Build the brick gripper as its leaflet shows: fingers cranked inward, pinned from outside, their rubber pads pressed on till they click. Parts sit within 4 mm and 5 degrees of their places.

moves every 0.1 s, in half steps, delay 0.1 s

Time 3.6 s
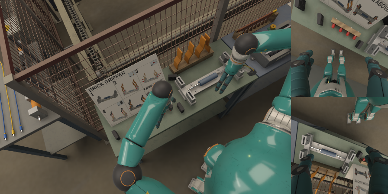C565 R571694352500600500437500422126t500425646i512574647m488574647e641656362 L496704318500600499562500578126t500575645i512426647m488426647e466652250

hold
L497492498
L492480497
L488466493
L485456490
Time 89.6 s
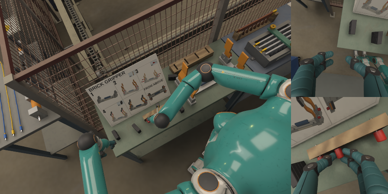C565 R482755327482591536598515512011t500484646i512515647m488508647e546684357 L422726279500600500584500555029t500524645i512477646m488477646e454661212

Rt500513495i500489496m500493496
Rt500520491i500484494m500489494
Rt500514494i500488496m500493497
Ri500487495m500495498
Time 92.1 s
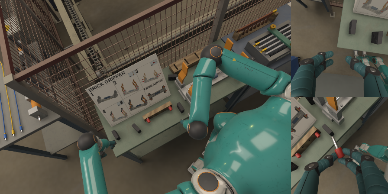C565 R531728313506592539591511461004t500488645i512515647m488503645e550654361 L422726279500600500584500555029t500524645i512477646m488477646e454661212

R569502539495572490500t500515493i500482492m500497500e542504559
R569500541495572490500t500513494i500483493m500499500
R569500541495572492500t500515493i500482492m500498499
R569500541494572494500t500513494i500483492m500498499
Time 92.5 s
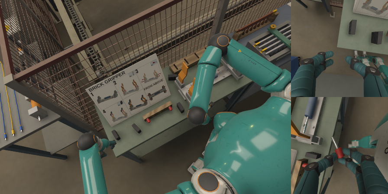C565 R545728320528592528563505422004t500488645i512515647m488503645e558655371 L422726279500600500584500555029t500524645i512477646m488477646e454661212

R571500541494572494500t500512495i500484493m500499500
R571500543494572494500t500513494i500483493
R571500543492572497500t500512495i500484493
R571500543492570499500
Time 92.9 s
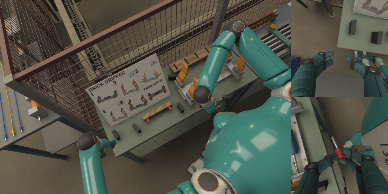C565 R563728330540592501506498400004t500488645i512515647m488504645e585656391 L422726279500600500584500555029t500524645i512477646m488477646e454661212

R573500543492570499500
R575500543492572499500
R575500543494572500500
R571500541494568502500
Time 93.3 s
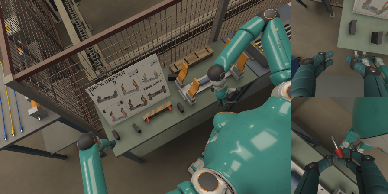C565 R577728337535591477459492409004t500488645i512515647m488504645e613656397 L422726279500600500584500555029t500524645i512477646m488477646e454661212

R548500527496546502500e635526481
R527500516498524500500e577556489
R517500511500516498500e552564494
R515500511500516500500m500499500e543564489
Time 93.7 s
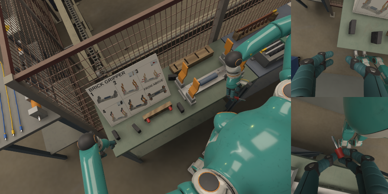C565 R588728343521590463428488431004t500488645i512515647m488504645e645665394 L422726279500600500584500555029t500524645i512477646m488477646e454661212

R519500511500516500500i500483493e547558487
R519498511500514500500e545540485
R517500507498514500500e541526483
R515500509498514500500e543508481
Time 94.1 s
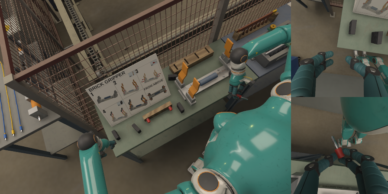C565 R591728345517590460422488439004t500488645i512515647m488504646e653673391 L422726279500600500584500555029t500524645i512477646m488477646e454661212

R517502509500516500500e539492477
R523500510500520500500e550466469
R531498516498526502500e560418446
R533500516498528502500e550368433
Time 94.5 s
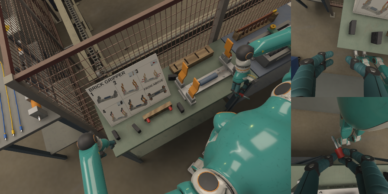C565 R595728347511590458414487450004t500487645i512515647m488504646e662671386 L422725280500600500584500555029t500524645i512477646m488477646e454661212

R533498518500530502500e519340423
R537502520498534504500m500501500e498344412
R546500527500544504500t500514493i500482492m500499499
R556498532502552506500t500513494i500483493m500501500
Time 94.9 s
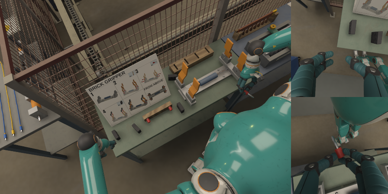C565 R603728351496589454404484477004t500488645i512515647m488504646e667632363 L422726279500600500584500555029t500524645i512477646m488477646e454661212

R565500538502558506500
R567502542502566506500m500500501
R565506546503570508500t500514494i500482492m500498500
R559510548503570508500t500516492i500480491m500497499
